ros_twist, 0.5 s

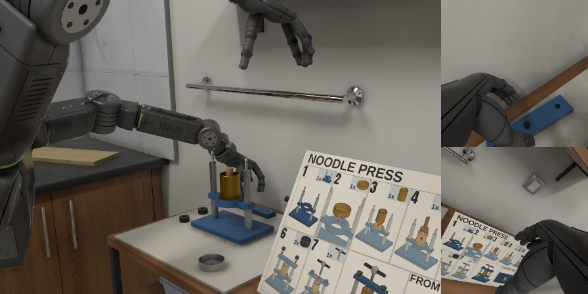R 523 -157 461, 0 0 -100, 100 0 0, 81, tips 13 -10 103, 18 89 104, 3 90 105, -11 90 102, -24 88 86. L 680 388 69, 8 -24 -97, -94 -33 1, 53, tips 12 -6 105, 20 -72 105, 5 -72 105, -9 -34 55, -18 -33 50. Base. Camera 191 -936 515, 28 93 -22, 95 -30 -4

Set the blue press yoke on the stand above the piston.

right_twist: {linear: {x: 0.000, y: 0.000, z: 0.000}, angular: {x: 0.00, y: 0.00, z: 0.00}}
right_gripper: {position: 0.081}
right_thumb: {thumb_x: 0.000, thumb_y: 0.000, thumb_z: 0.000}
right_index: {index_x: 0.000, index_y: 0.000, index_z: 0.000}
right_middle: {middle_x: 0.000, middle_y: 0.000, middle_z: 0.000}
right_ring: {ring_x: 0.000, ring_y: 0.000, ring_z: 0.000}
right_little: {little_x: 0.000, little_y: 0.000, little_z: 0.000}
left_twist: {linear: {x: 0.001, y: 0.003, z: -0.021}, angular: {x: 0.00, y: 0.00, z: 0.00}}
left_gripper: {position: 0.053}
left_thumb: {thumb_x: 0.000, thumb_y: 0.000, thumb_z: 0.000}
left_index: {index_x: 0.000, index_y: 0.000, index_z: 0.000}
left_middle: {middle_x: 0.000, middle_y: 0.000, middle_z: 0.000}
left_ring: {ring_x: 0.000, ring_y: 0.000, ring_z: 0.000}
left_little: {little_x: 0.000, little_y: 0.000, little_z: 0.000}
cmd_vel: {linear: {x: 0.000, y: 0.000}, angular: {z: 0.000}}
